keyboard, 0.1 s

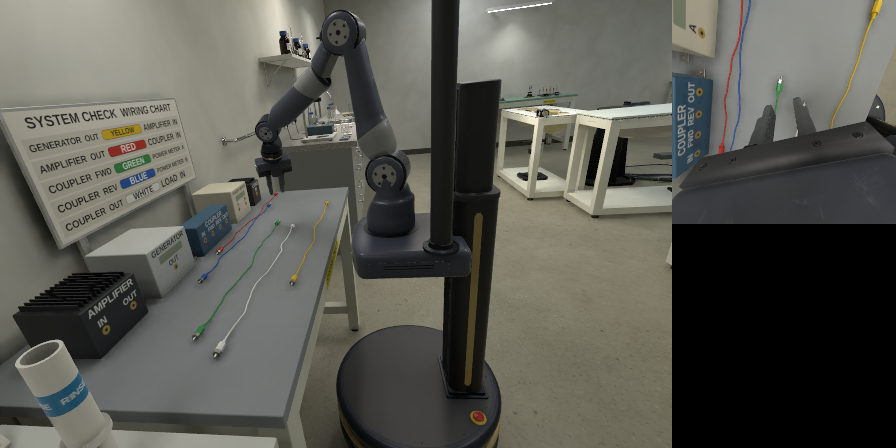R -239 301 1098, -11 95 31, 93 -1 36, 28. Base. Camera 444, -4 38 92, 99 10 0

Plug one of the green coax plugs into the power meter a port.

> a8 f14 w4 i2 e6 j1
